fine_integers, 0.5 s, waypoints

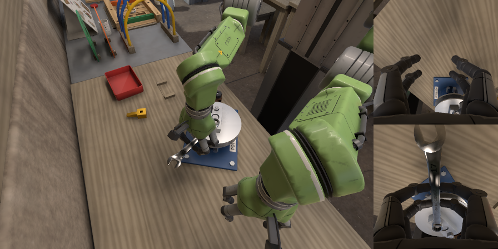R 470 90 932, 1 0 -100, 28 -96 0, 12, tips 18 -15 129, 18 13 130, -18 14 130, -18 -13 129. L 470 317 975, 0 0 -100, 78 -63 0, 62, tips 18 39 147, 18 -39 146, -18 -39 146, -18 39 146. Base. Camera 631 332 1416, -29 -52 -80, -88 48 0
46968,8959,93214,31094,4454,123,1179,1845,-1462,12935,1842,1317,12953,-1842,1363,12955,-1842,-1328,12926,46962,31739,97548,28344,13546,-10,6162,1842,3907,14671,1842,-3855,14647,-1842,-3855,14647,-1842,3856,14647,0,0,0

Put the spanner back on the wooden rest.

47051,8625,93286,31181,3756,-13,48,1844,-391,12316,1842,-651,11723,-1842,-604,11748,-1842,639,11701,46962,31731,97549,28350,13550,0,6205,1842,3933,14673,1842,-3855,14657,-1842,-3855,14657,-1842,3856,14657,3,-8,2
